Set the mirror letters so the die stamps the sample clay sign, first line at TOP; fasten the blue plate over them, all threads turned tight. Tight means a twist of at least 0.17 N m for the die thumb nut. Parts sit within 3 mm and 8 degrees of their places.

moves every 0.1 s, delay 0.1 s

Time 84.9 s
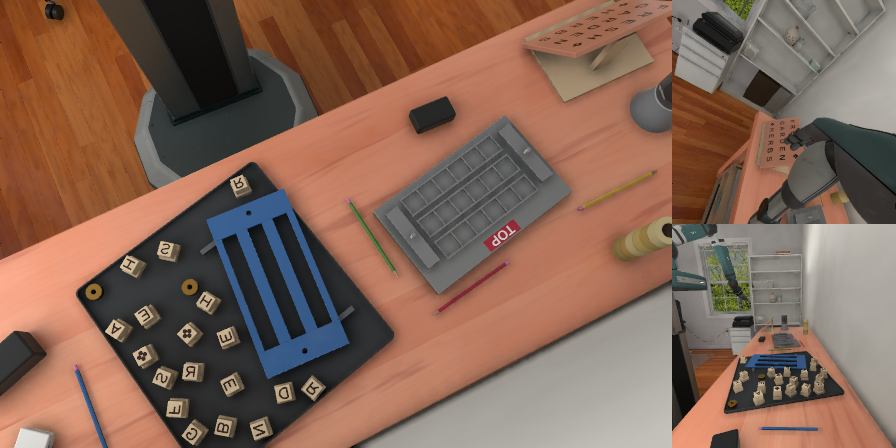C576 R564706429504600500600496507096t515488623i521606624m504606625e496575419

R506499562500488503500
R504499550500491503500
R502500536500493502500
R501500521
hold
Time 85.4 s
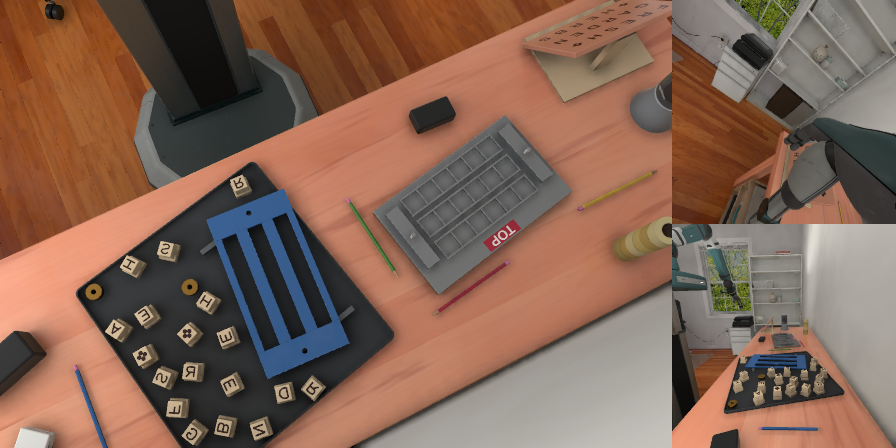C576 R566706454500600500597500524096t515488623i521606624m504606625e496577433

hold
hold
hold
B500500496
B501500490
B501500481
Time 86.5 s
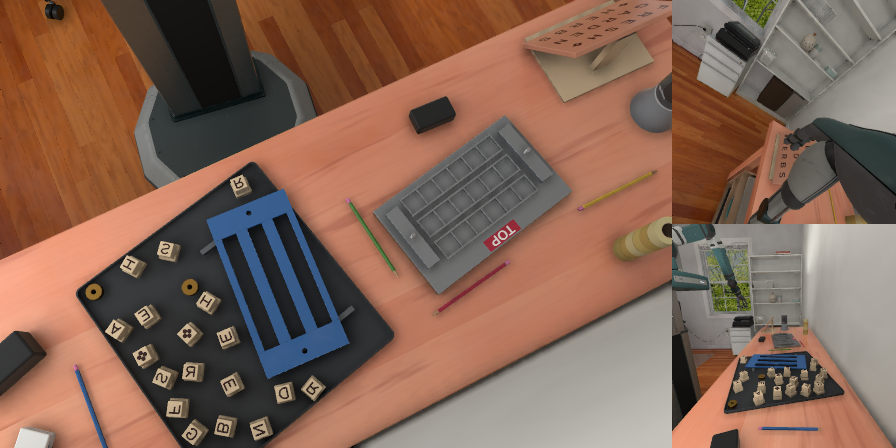C576 R569706437500600500599500513096t515488623i521606624m504606625e496578425

B504500441
B504500436
B504500431
R499499499 B505500426
B505500421
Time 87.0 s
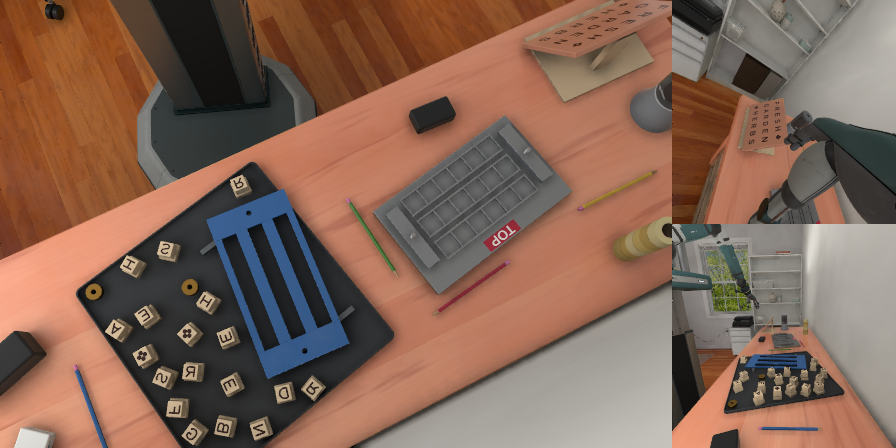C576 R567706402500600500600500490096t515488623i521606624m504606625e494578408

B505500418
B505500415
B505500413
B505500411
B506500410
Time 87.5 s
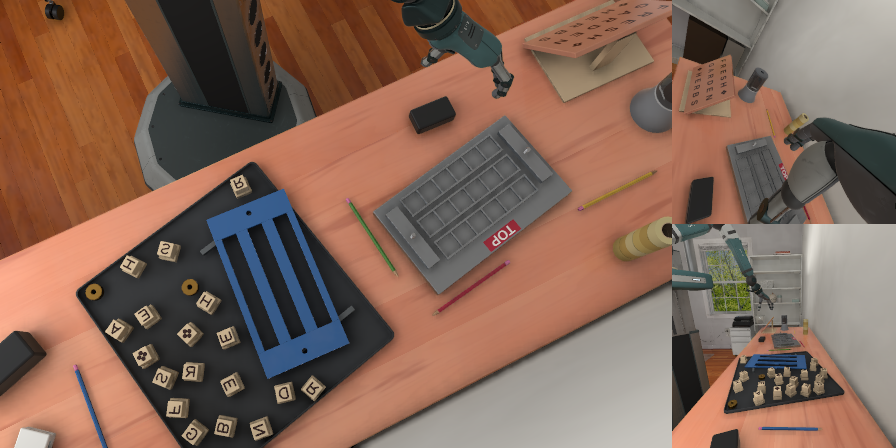C576 R553706358500600500592500461096t515488623i521606624m504606625e485578385

B506500410
B506500409
B505500410
B505500412
B505500414
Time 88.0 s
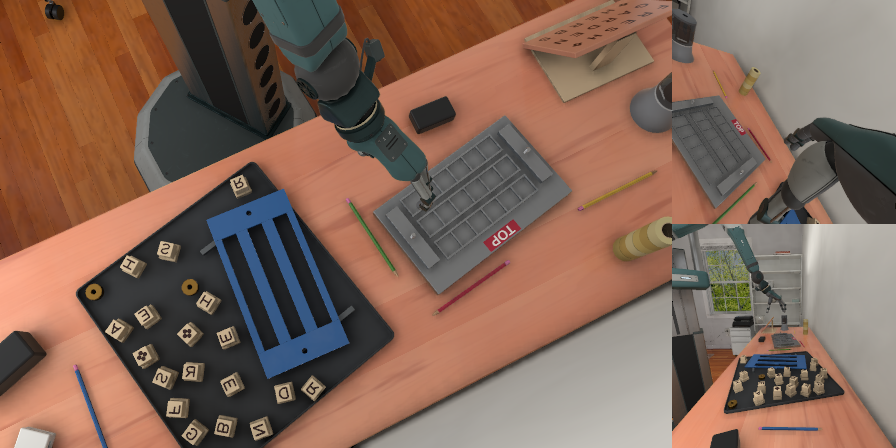C576 R525706317500600500576500435096t515488623i521606624m504606625e468578364

B506500417
B505500420
B505500423
B504500428
B504500433
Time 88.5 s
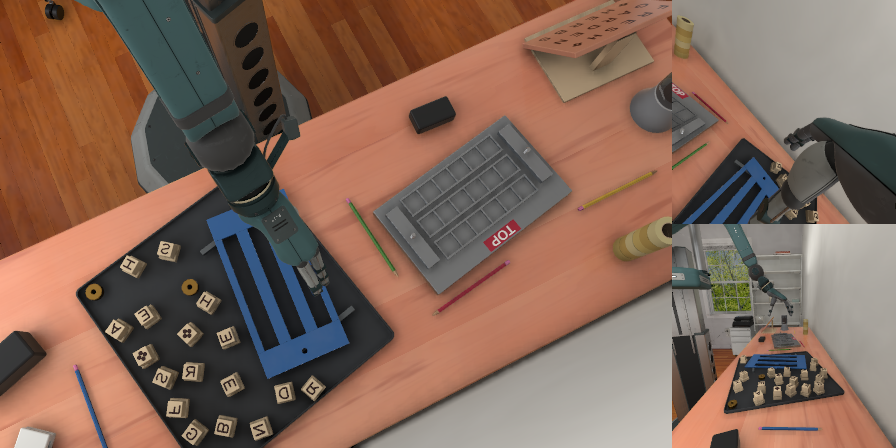C576 R489706290500600500554500416096t515488623i521606624m504606625e448578351

R500500500 B504500439
B504500445
B504500451
B503500458
B502500465
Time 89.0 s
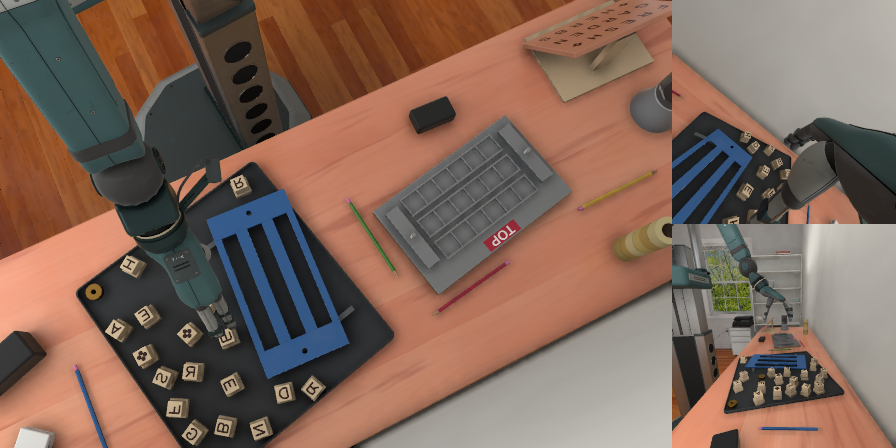C576 R461706278500600500536500407096t515488623i521606624m504606625e432578345

B501500472
R501500501 B501500479
B501500487
R501500500 B501500494
hold
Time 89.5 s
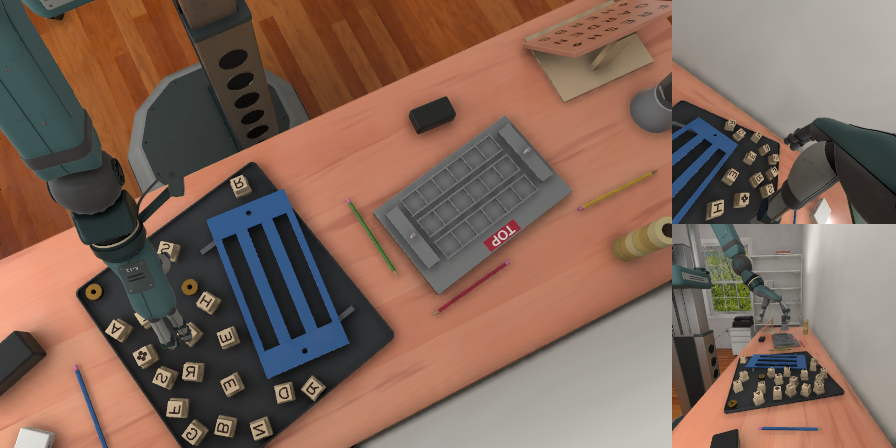C576 R449706274500600500529500404096t515488623i521606624m504606625e424578344

hold
hold
B504500500
B515500500
B531500500
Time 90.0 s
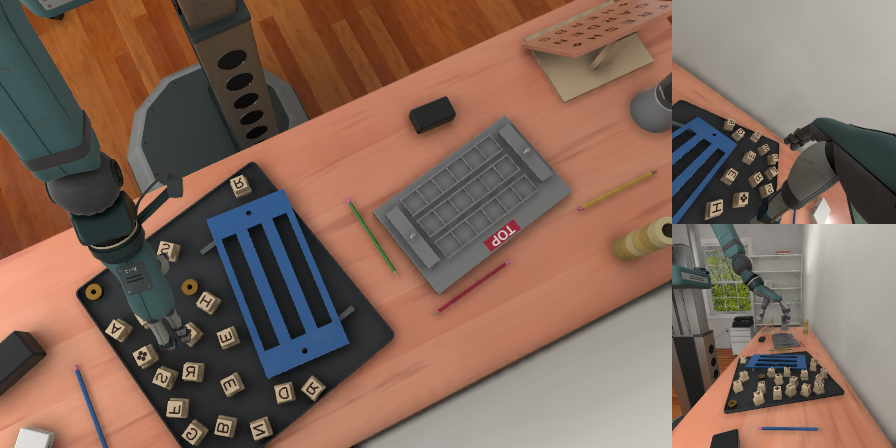C576 R448706274500600500529500404096t515488623i521606624m504606625e424578344

B545500499
B550500498
B546500498
B533500499
B515500499
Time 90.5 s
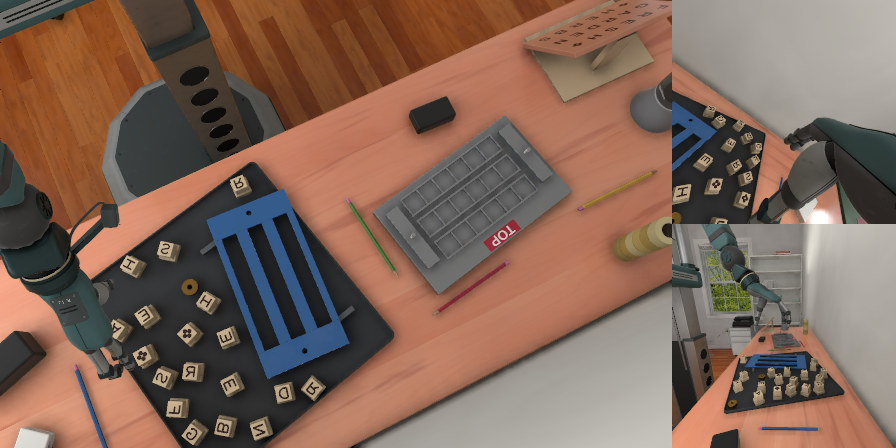C576 R428706264500600500529500404096t515488623i521606624m504606625e405578335

hold
hold
hold
hold
hold
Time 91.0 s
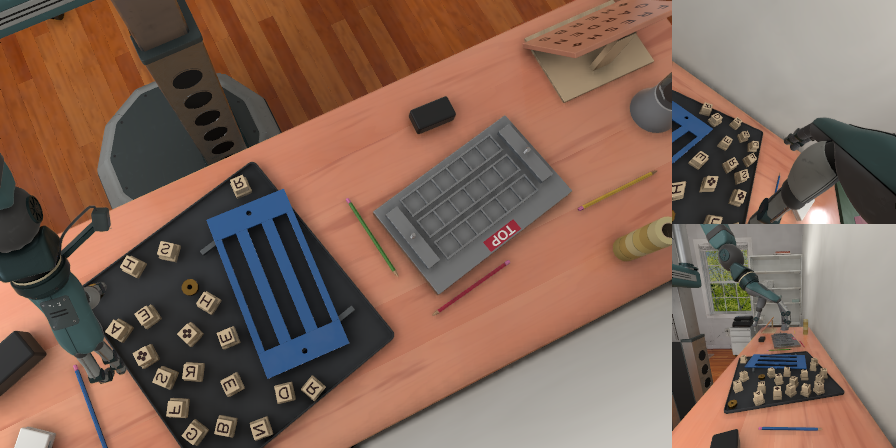C576 R427706263500600500528500404096t515488623i521606624m504606625e402578333

hold
hold
hold
hold
Rm500499500
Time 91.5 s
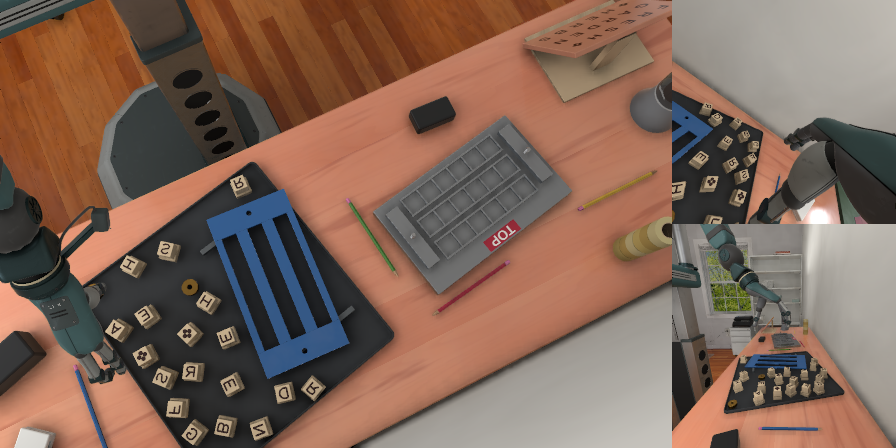C576 R427706263500600500529500404096t515488623i521606624m504606625e402578333

Ri498500500m500485500
Ri496500500m500453485
Ri495500500m501445465
Rm502457453
Ri498500500m502481463
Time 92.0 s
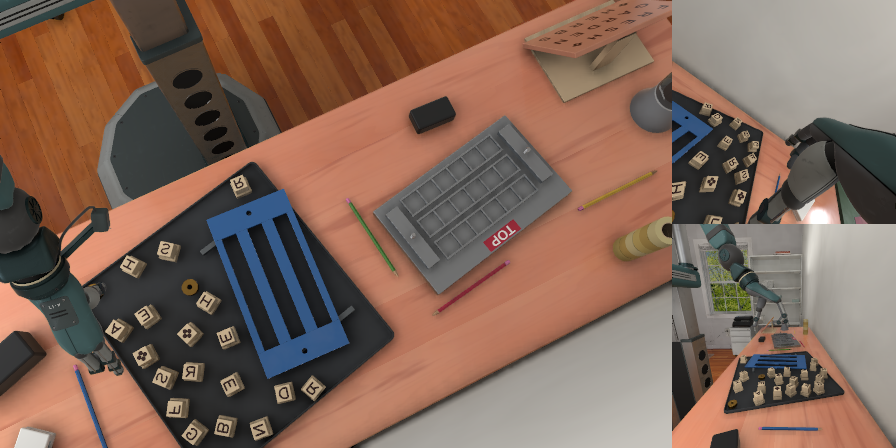C576 R427706263500600500529500404077t515488623i517605624m505554602e402578333

hold
hold
hold
R501493497t500511501i499489501
R503485493
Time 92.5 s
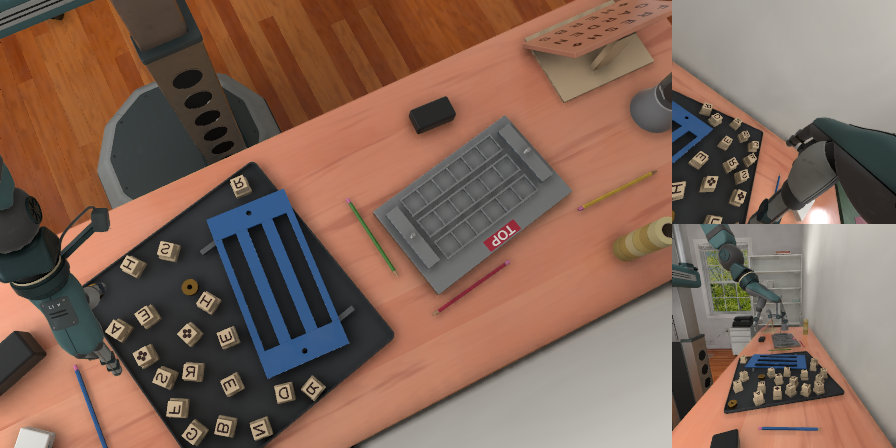C576 R427706263500600500529500404071t515488623i516605624m506543575e402578333

R505473486t500515501i500486501
R506463481t500512500i500487500
R508453476t500513500i500487500
R509448473t500513500i500489500
R510445472t500503500i500499500m500500499
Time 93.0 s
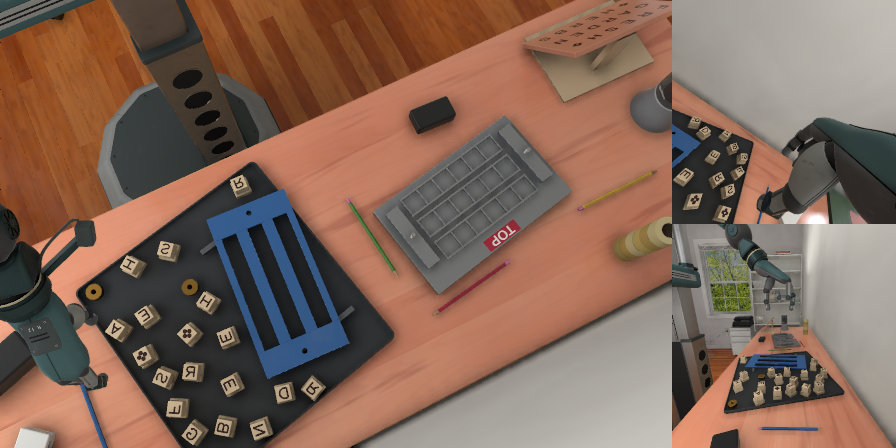C576 R430689254500600500529500404039t515509624i515583625m506543575e401572337

R510444471t500503500i500496500m500500499
R510444471500499500500t500502500m500501500
R509446472i500497500m500500501
R508450474t500501500i500499500m500500501
R507457477i500498500m500500499
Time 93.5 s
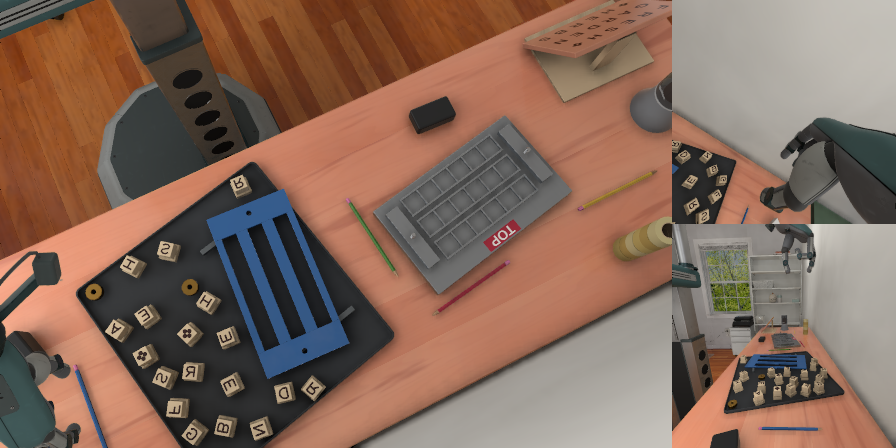C576 R435661240500600500529500404031t515515624i515578625m506544574e400567341

R506468483t500501500i500499500m500500499
R504479489i500499500m500500499
R502490495i500501500m500500501
Rt500501500
hold
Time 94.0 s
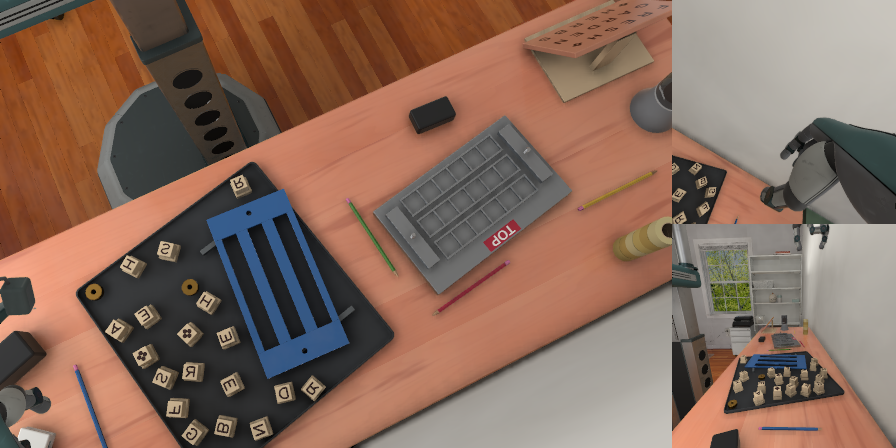C576 R437649233500600500529500404030t515515624i515578625m506544574e400568340

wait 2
R500504500e500504501
R500509500e500509500
R500515501e500515501
R500519500e500519501
R499524500e500522500
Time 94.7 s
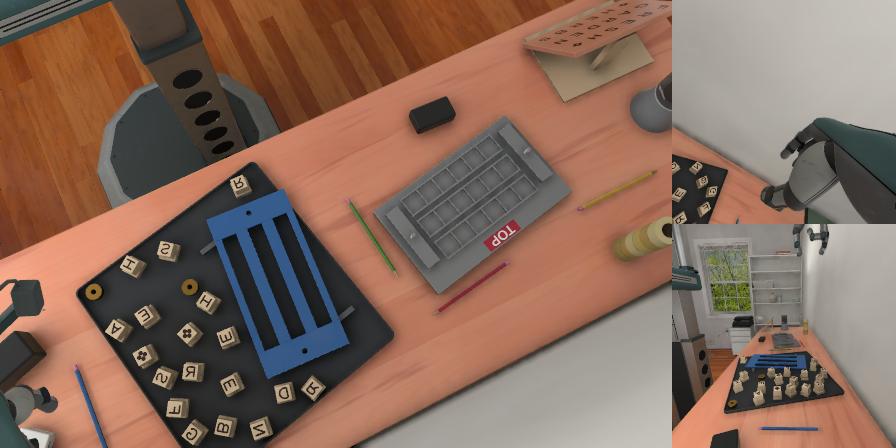C576 R437653233500600500529500404030t515516624i515578625m506544575e400572340

R499526500e500523499
R500526500e500523500
R500523500e500522500
R500519500e500520501
R500519501e500520501
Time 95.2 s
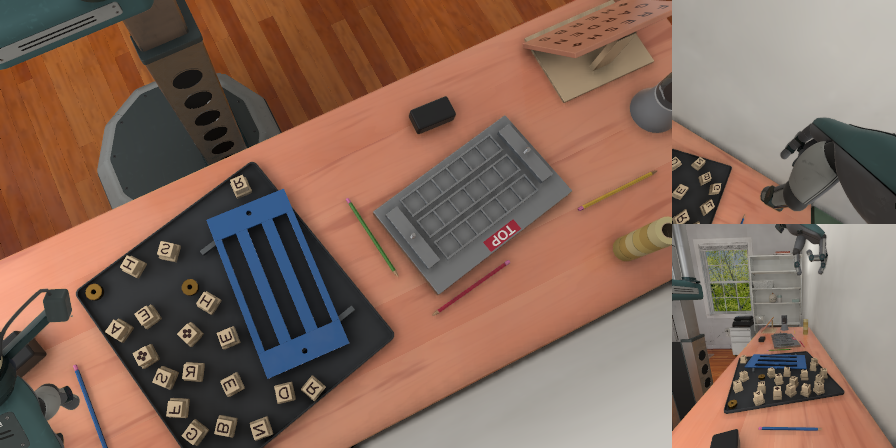C576 R437666233500600500529500404030t515516624i515578625m506544575e400583339

R500521501e500521501
R500522500e500522500
R500520500e500521500
R500521500e500521500
R500521501e500521500
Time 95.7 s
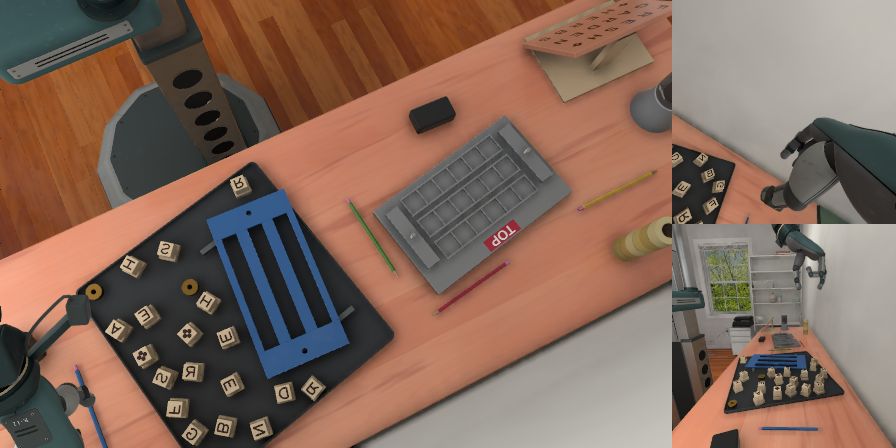C576 R437677233500600500529500404030t515516624i515578625m506544575e400594339

R499520500e500521501
R499520500e500521501
R500521500e500522500
R500523500e500522500
R500520500e500521500
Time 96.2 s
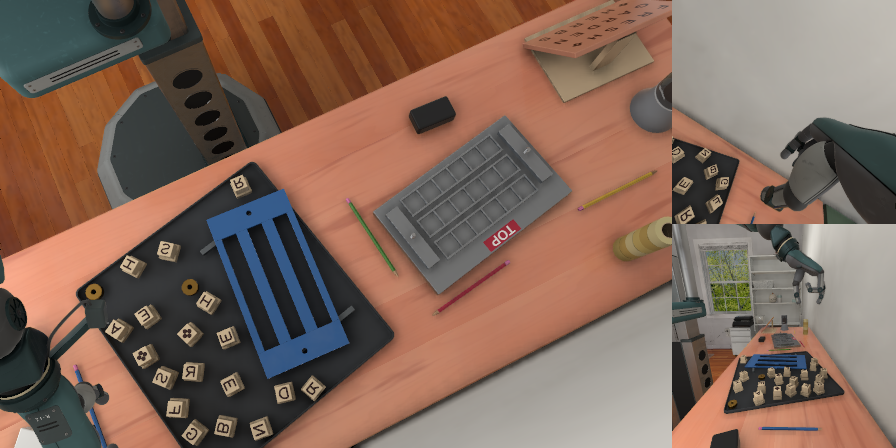C576 R437688233500600500529500404030t515516624i515578625m506544575e400605339

R500521500e500521500
R500520501e500521501
R500522501e500522501
R500522500e500522500
R500521500e500521500
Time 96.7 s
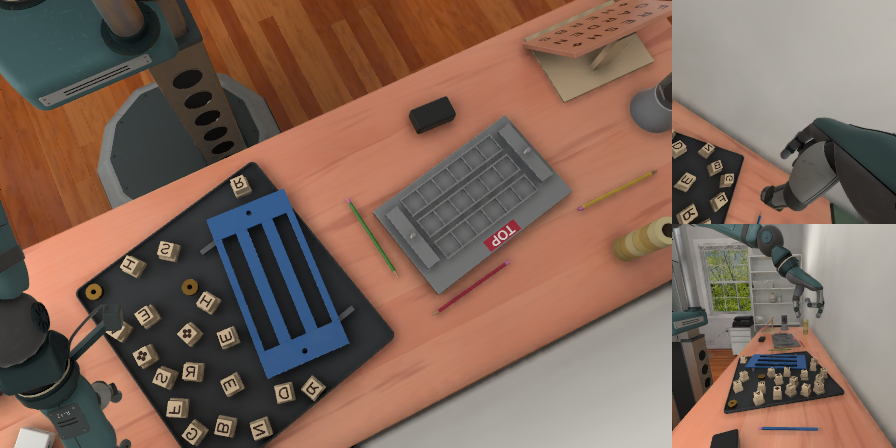C576 R437699233500600500529500404030t515516624i515578625m506544575e400616340

R500519500e500520501
R499516500e499520502
R499511500e499516502
R500506500
hold
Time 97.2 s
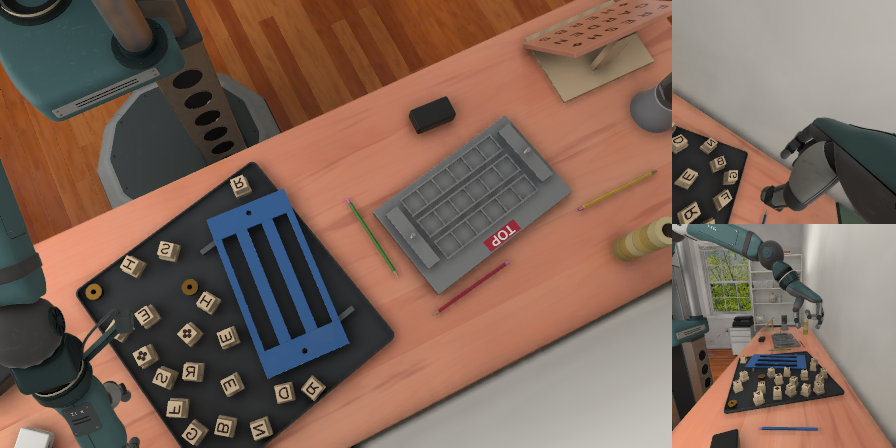C576 R437707233500600500529500404030t515516624i515578625m506544575e400626340

R500501501
hold
hold
R500501500
R500508500500502499500
R499518500500504497500
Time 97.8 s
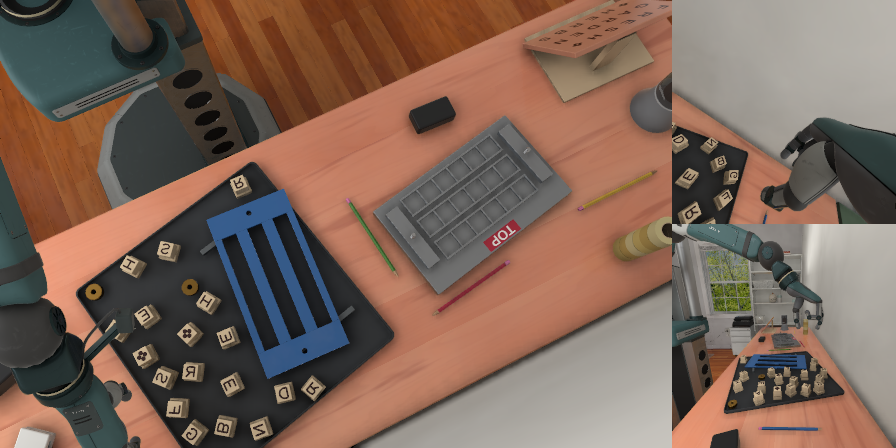C576 R437707233500600500529500404030t515516624i515578625m506544575e400627340

R498533500499508494500
R498544500499511492500
R498556501500513490500
R498562500500514489500
R497563501499514489500
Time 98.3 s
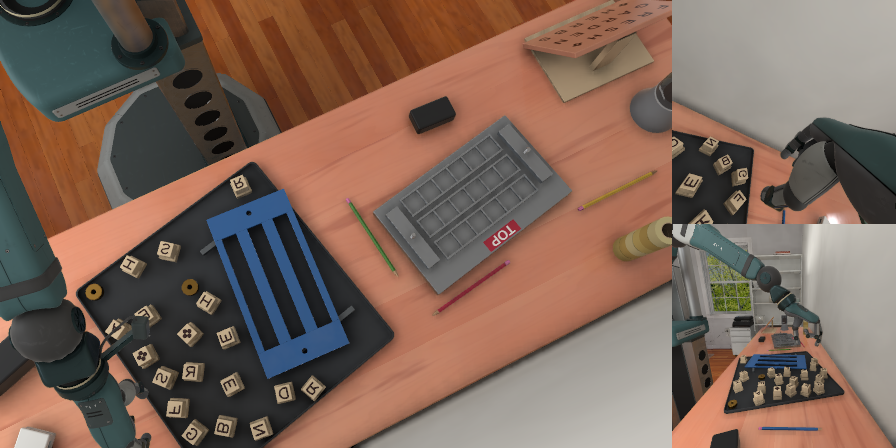C576 R437724233511599499515497401030t515516624i515578625m506544575e401631336

R497560501499512489500
R498553501499509492500
R498547500500507494500
R499535500
R499524500
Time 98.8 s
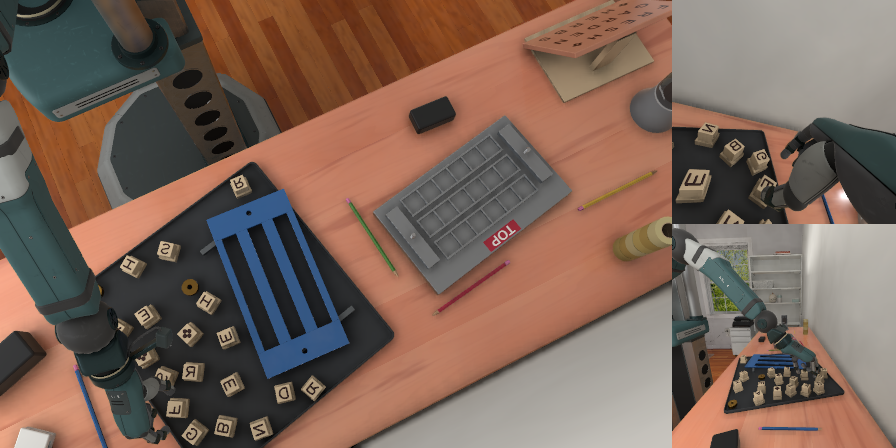C576 R437753233526596495495496400030t515516624i515578625m506544575e403646327

R500512500
hold
hold
hold
hold
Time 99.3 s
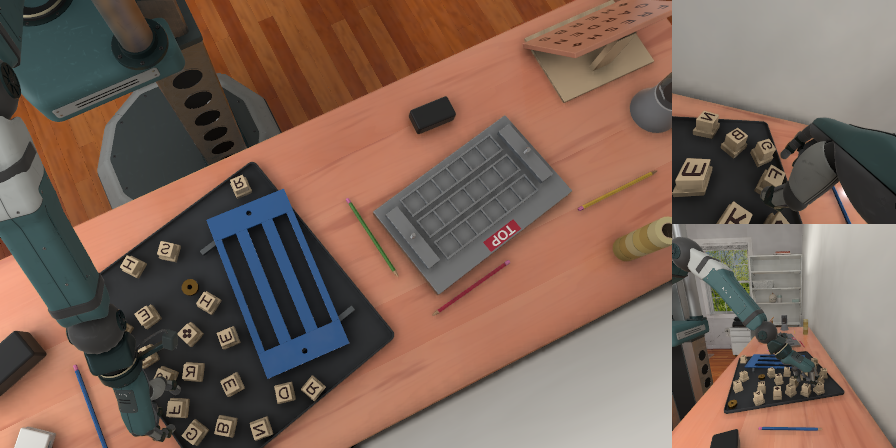C576 R437760233527596495494496400030t515516624i515578625m506544575e403650325

R499502501498500500500t500505500i500495500
R499505501495500499500
R499509501493500498500t500505500i500495500
R499510500492499498500t500504500i500495500
R499510501493499499500t500504500i500495500
R499508501494499499500t500504500i500495500
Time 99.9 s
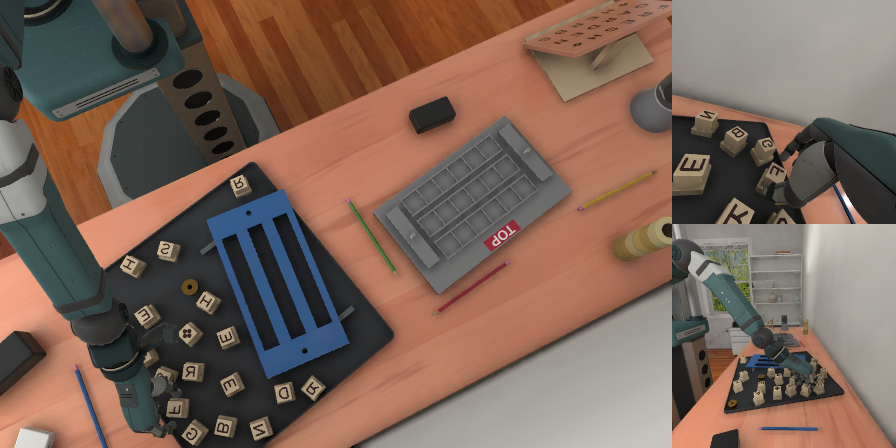C576 R436763233529595487495488401022t515521625i515572625m506544575e403652325

R500504501496500499500t500505500i500495500
Rt500505500i500495500
Rt500505500i500495500
R500499500t499500500i500497500
R500492500t500501499i500499499m500500499
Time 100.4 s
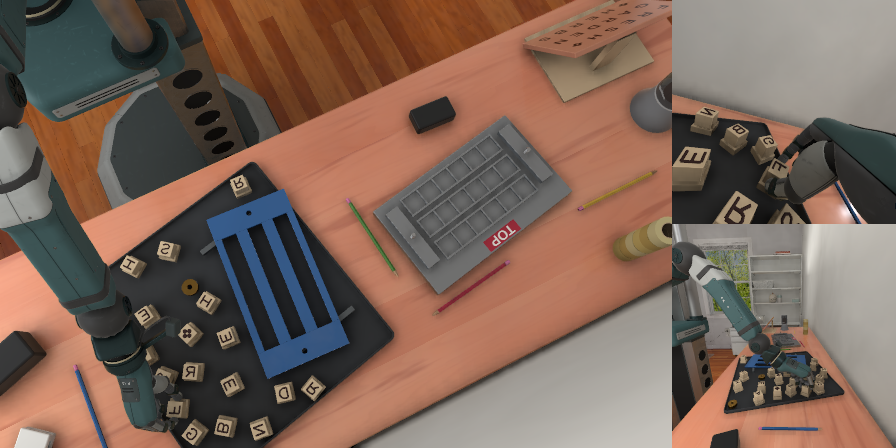C576 R436765233530594482495482402013t516527625i515566626m506544575e403653324

R500483501
R499473502m500500498
R498471506
R495480520i500499500
R492492536
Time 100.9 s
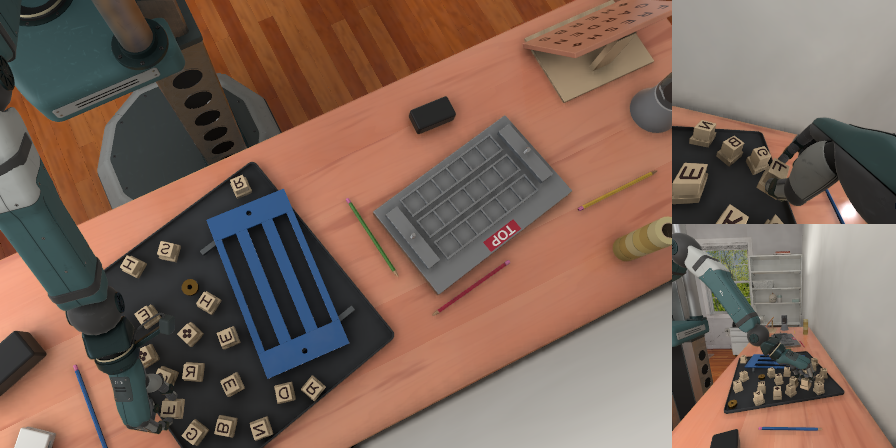C576 R436756234530593481495482402013t515526624i515566625m506544573e402646327

R490499546t500501500
R489500547
R489501547
R489501547501499500500
R490501548
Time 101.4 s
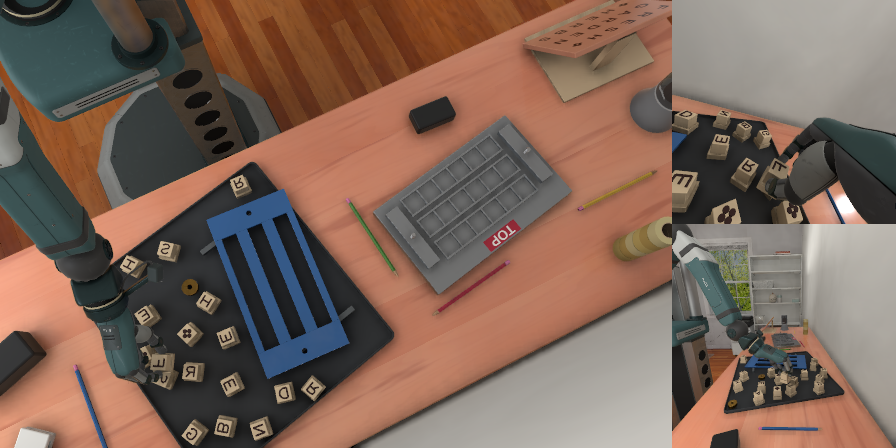C576 R431754255531593481495482402014t515526624i515566625m506544573e401634334

R490500547
R489500547500499500500
R489501545
R492502538
R494505529
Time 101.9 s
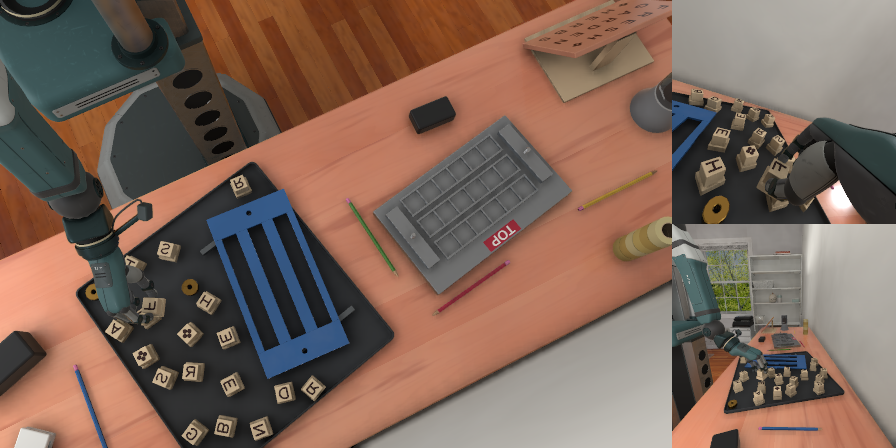C576 R425754279530593481496482402014t515526624i515566625m506544573e400626340

R497511516
R499517506
R501519500
R501519500
R500516501500502498500
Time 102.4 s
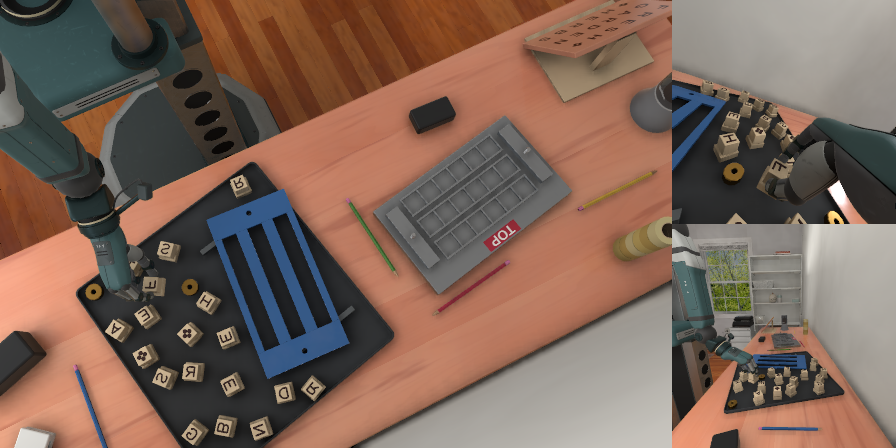C576 R423760286531593482496482402014t515526624i515566625m506544573e401630337

R499513501500505494500
R498509501498510487500
R497506501496514481500
R496504502495516477500
R496503502494515476500
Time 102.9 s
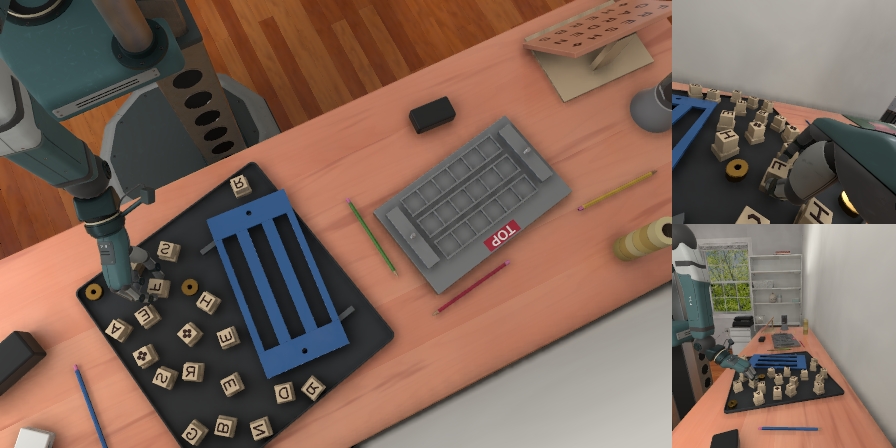C576 R423766287543587475481482403013t515526624i515566625m506544573e402639331

R497503502494511480500
R498502502494507486500
hold
R499501500499501497500
hold
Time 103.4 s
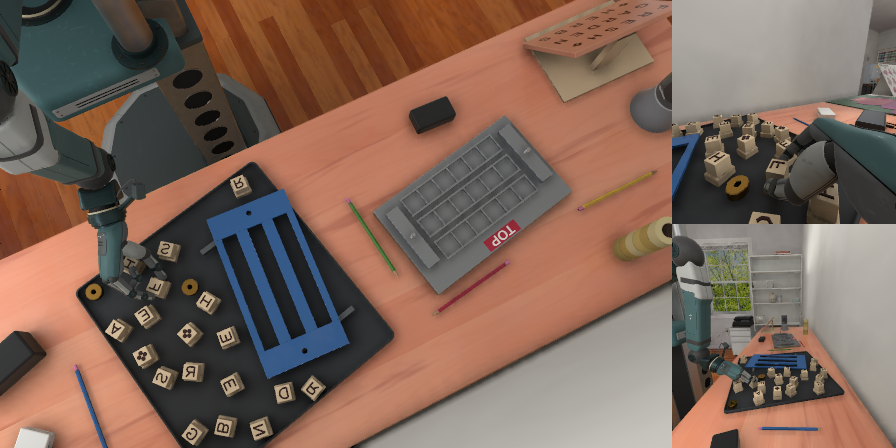C576 R423766287560569460460482410014t515526624i515566625m506544573e403649326

R500500500
hold
Rt500501500i500499500
Rt500499500i500501500
Rt500496500i500503500
Rt500494500i500506500
Rt500491500i500511500m500500501
hold
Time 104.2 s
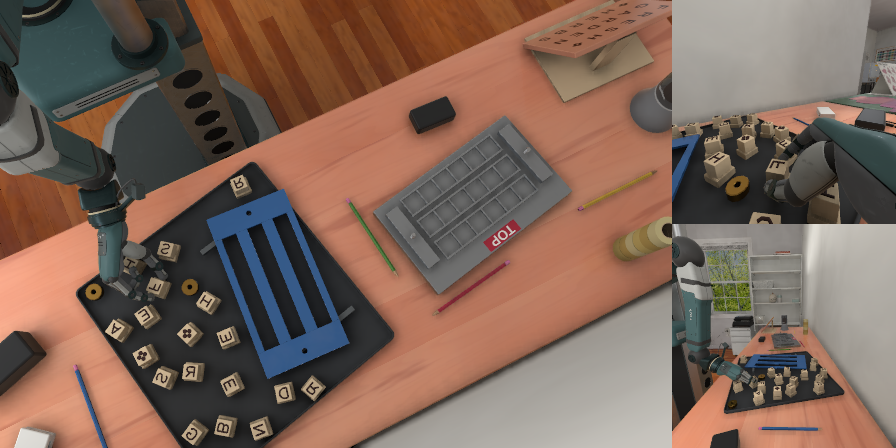C576 R423766287561569460460483410018t515523624i515569625m506544573e403650325

hold
Rm500500501
Rt500499500
R500499500
R500493500
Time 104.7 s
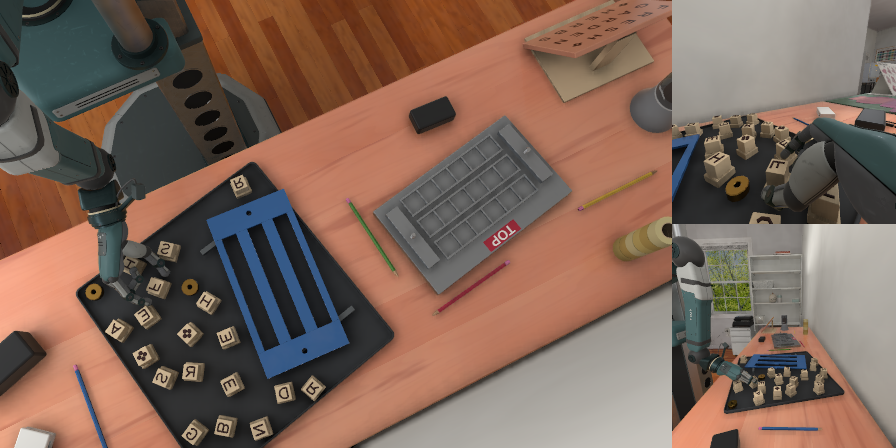C576 R423766287561569460460483410029t515516624i515577625m506544574e403650325

R500487500500499502500
R501484500503496509500
R502486499506491517500
R503490497507485526500
R504494497507479532500
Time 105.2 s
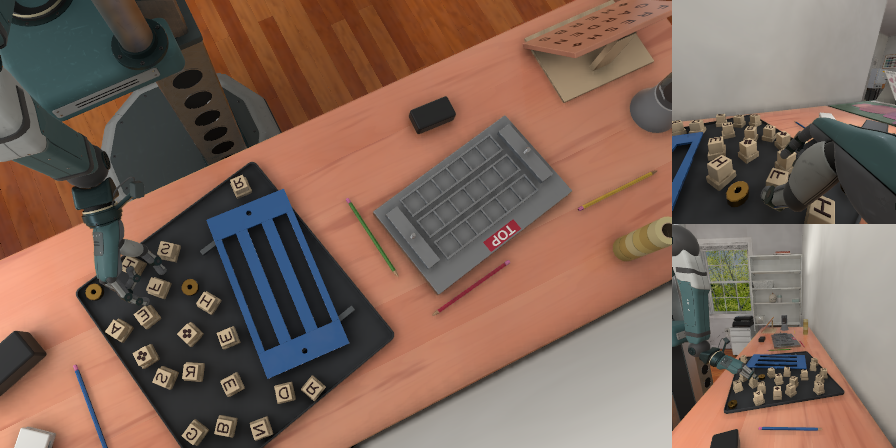C576 R423761287554577466467482407030t515516624i515578625m506544574e402640330

R505496498504474534500
R505496499501471534500
R505498500496469533500
R505499501492468531500
R504501502488469530500
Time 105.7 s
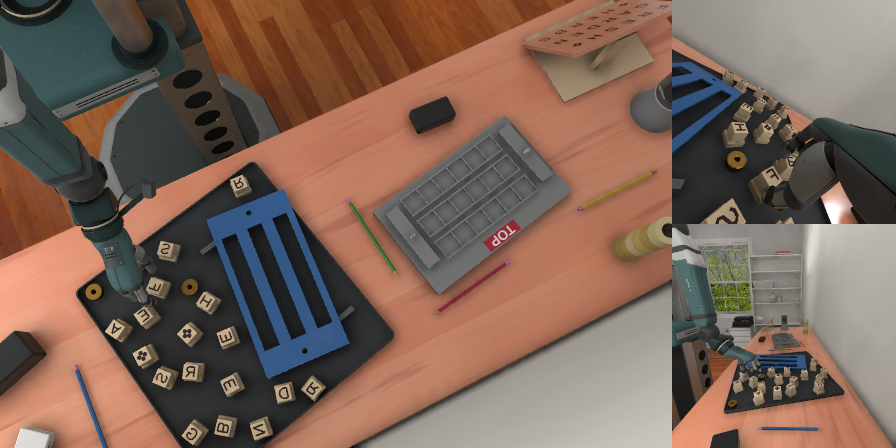C576 R424760287512598484522481404030t515516624i515578625m506544574e402628339

R504501503484469529500
R503502505479470527500
R503503506476473525500
R502504505475478521500
R501504504476483517500
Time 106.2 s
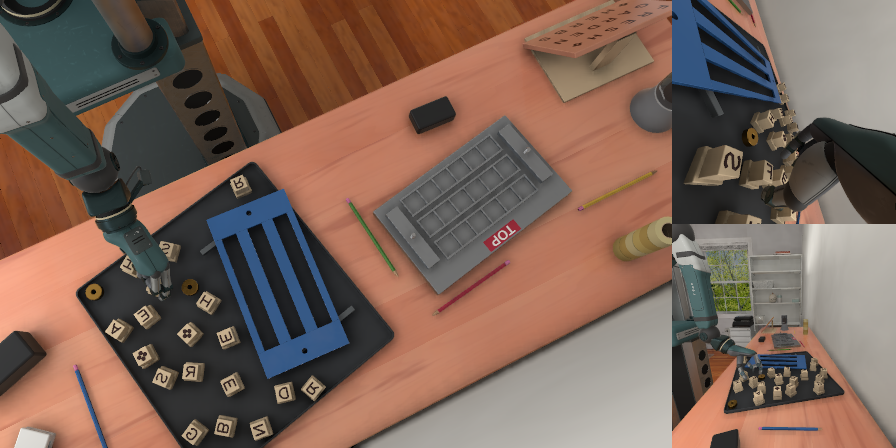C576 R424760287481585452575481437030t515516624i515578625m506544574e406631338

R500503504480488513500
R500502503486493508500
R500501501493497504500
R500500500
hold
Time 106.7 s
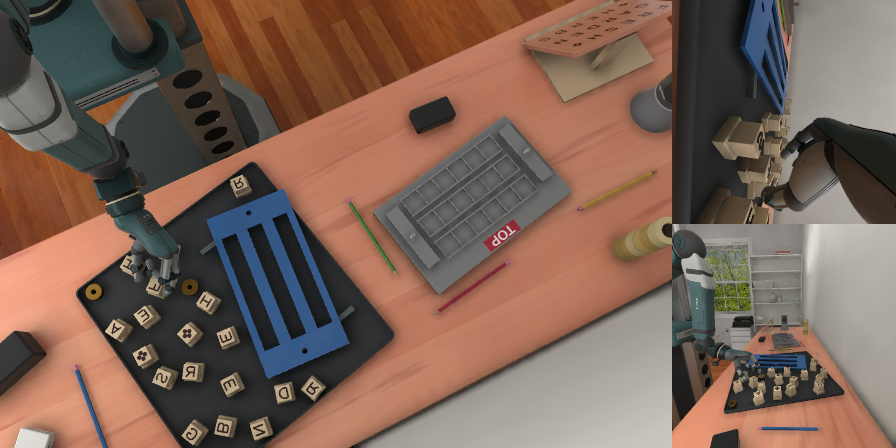C576 R424761287478563425589482458030t515516624i515578625m506544574e410641332

R500500501500500500500
Rt500505500i500495500
R500503500500499502500
R500506500500498505500t500505500i500495500
R501509501501497507500t500504500i500495500
R501510502501496508500t500504500i500495500
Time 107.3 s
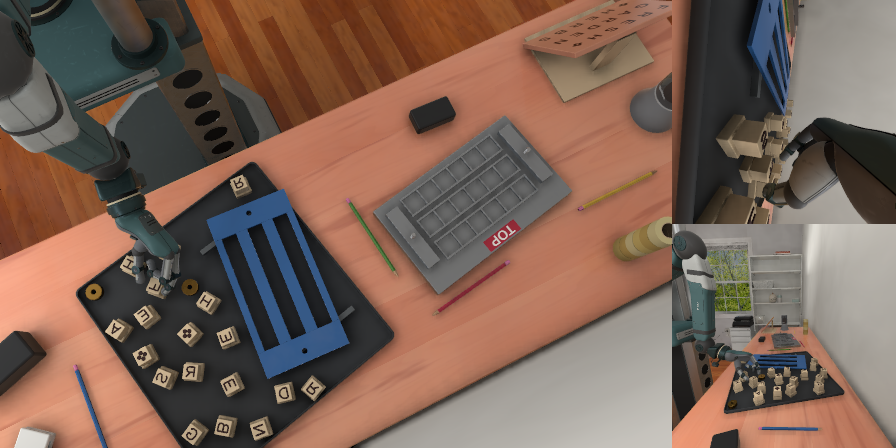C576 R424762287477562425590485460023t515520624i515573625m506544574e411642332

R501509501501496507500t500504500i500495500
R501507501501497506500t500504500i500495500
R500504501t500504500i500495500
R500502501t500504500i500495500
Rt500504500i500498500
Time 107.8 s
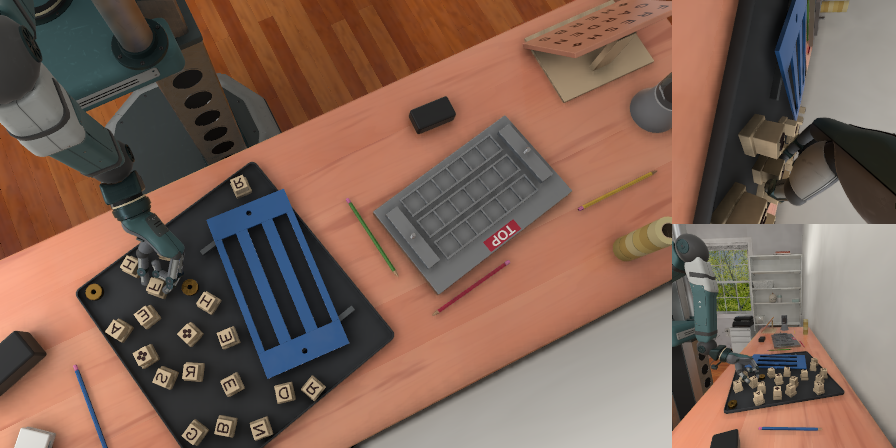C576 R424766288474560424594496465014t515526624i516566625m506544574e412644332

R500500500t500501500
R500500499503502499500m500500499
R500499498508504497500
R500499498514507494500
R500498497518511491500m500500499
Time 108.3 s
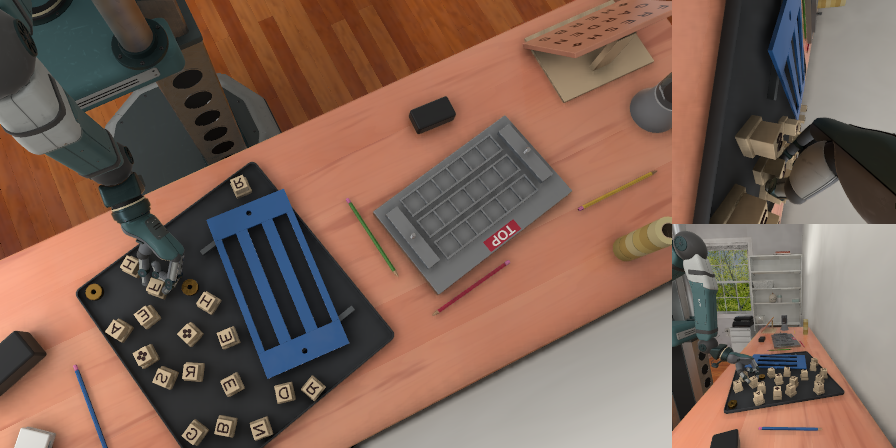C576 R424766288473566430592496461013t515526625i516565626m506544573e411642332

R500497496522515488500
R500497496523519486500
R499497496522523484500
R498498496520525483500
R498498496517527482500
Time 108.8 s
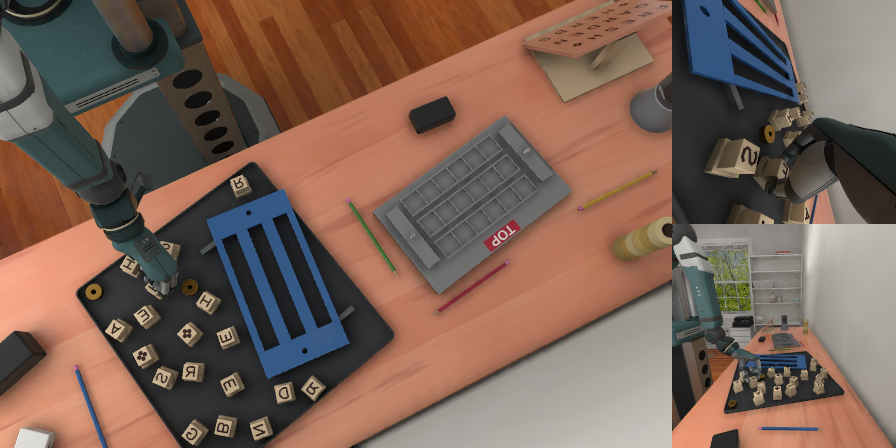C576 R424766287477592468574496433013t515526625i516565626m506544573e407632338

R498499496514527482500
R498499497511525483500
R497499498508523485500
R498500499506517488500
R498500500503511492500
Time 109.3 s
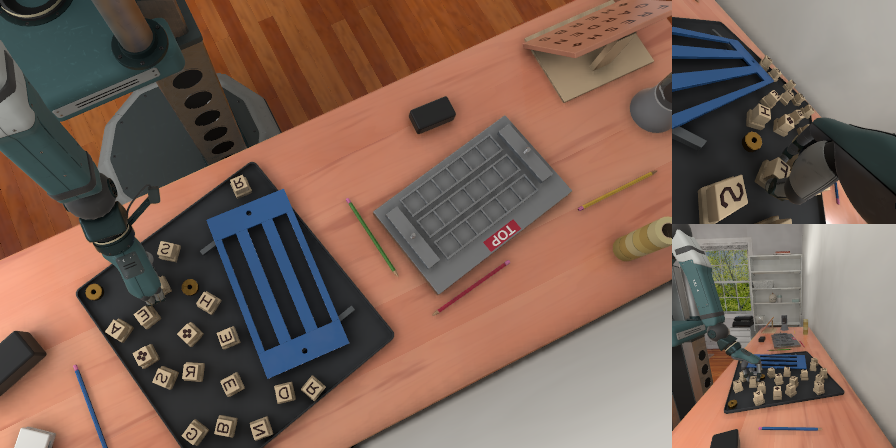C576 R424766287498600495537496407013t515526625i516565626m506544573e403629338

R499500500501506496500
R499499500
R500493500
R500485500
R500474500
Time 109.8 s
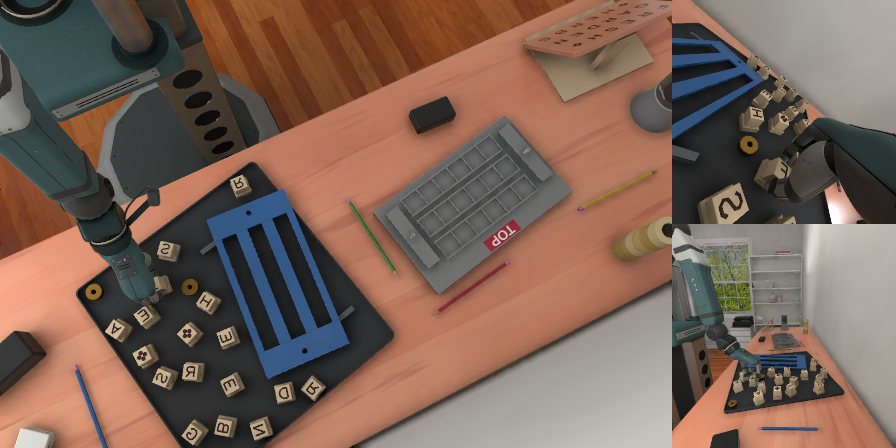C576 R424764287503600497530496405013t515526625i516565626m506544573e402629338

R501465499
R504459497500498501500
R508457494500497502500
R515453488500495502500
R521450484500494503500
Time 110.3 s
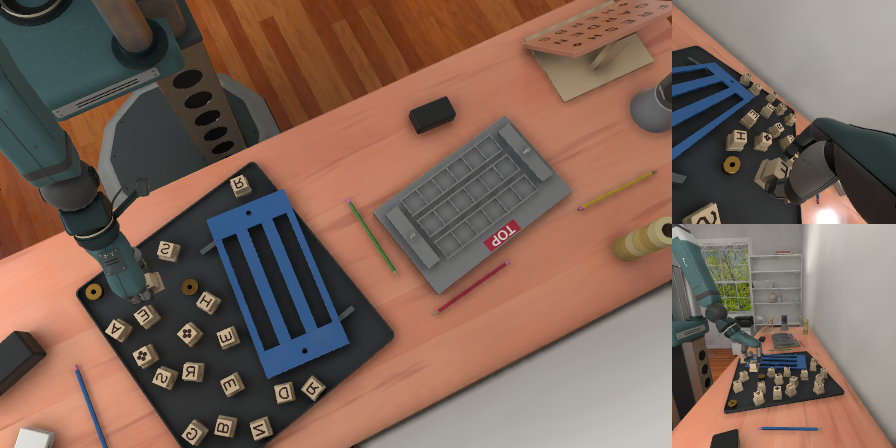C576 R426745285501600496533496406013t515526625i516565626m506544573e399617350

R525449480500492503500
R527449479500492503500
R526453480500492503500
R523459483500493503500
R518470487499495502500
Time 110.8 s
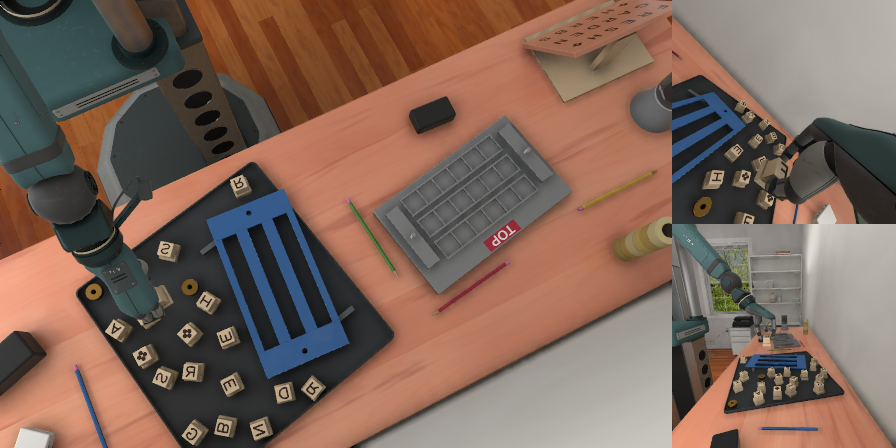C576 R438720275496600496545498411013t515526625i516565626m506544573e398609361

R512480491499497501500
R506490496
hold
R501500500500500500500
R500500500
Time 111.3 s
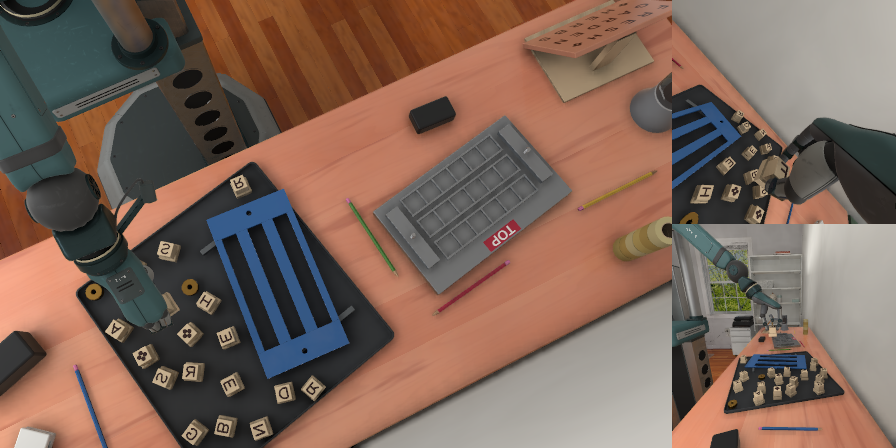C576 R442713272495600495549498413013t515526625i516565626m506544573e399609363

hold
hold
B496500500
B488500500
B478500500
B470500500
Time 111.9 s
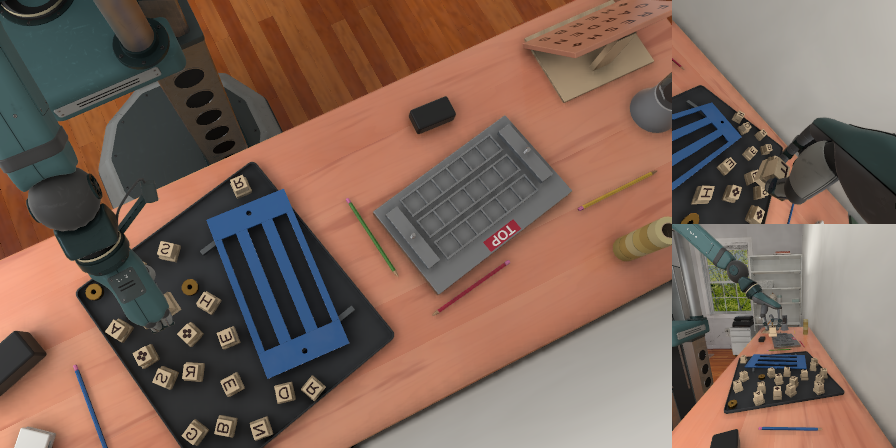C576 R444713273495600496549499413013t515526625i516565626m506544573e400609363

B462500500
B454500500
B446500499
B440500499
B435500500
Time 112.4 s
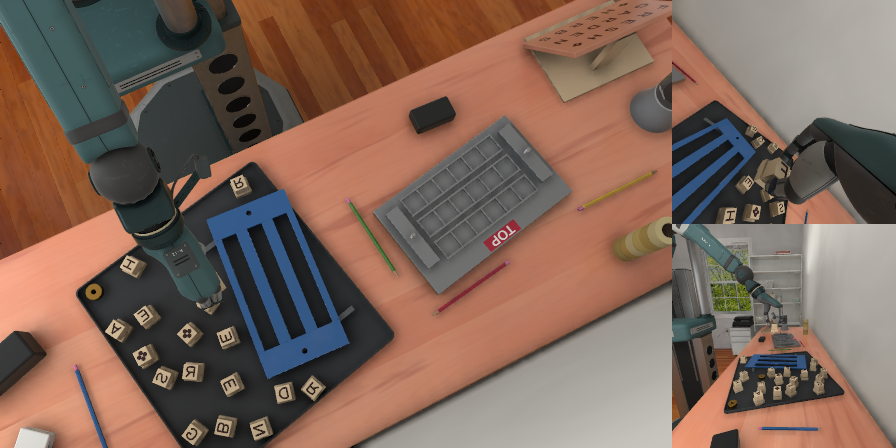C576 R462713282495600495549499413013t515526625i516565626m506544573e418609373

B431500500
B428500500
B426500500
B425500500
B425500500
